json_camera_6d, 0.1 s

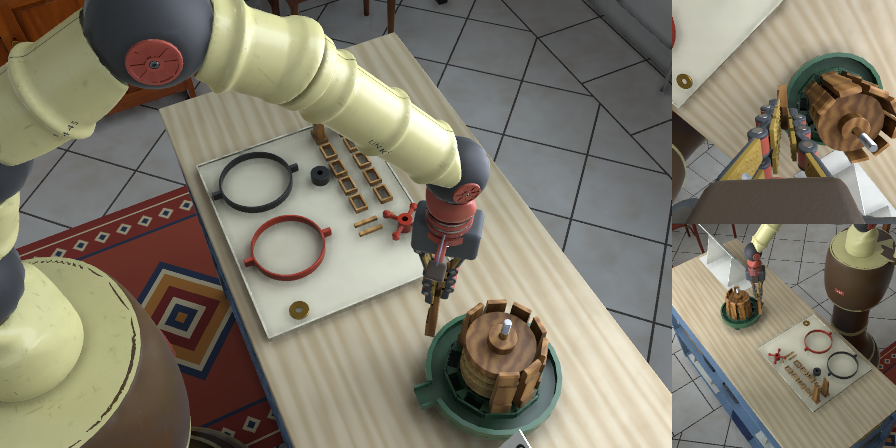R 158 97 1091, 4 59 81, 97 18 -18, 8. Base. Camera 1163, -5 -59 -81
{"arm": {"position": [0.158, 0.097, 1.091], "rotation": [0.245, -0.787, 0.566, 0.969, 0.175, -0.176], "gripper": 0.008}, "base": [0.000, 0.000, 0.000]}

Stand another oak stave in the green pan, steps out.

{"arm": {"position": [0.182, 0.122, 1.073], "rotation": [0.284, -0.779, 0.559, 0.958, 0.203, -0.204], "gripper": 0.000}, "base": [0.000, 0.000, 0.000]}
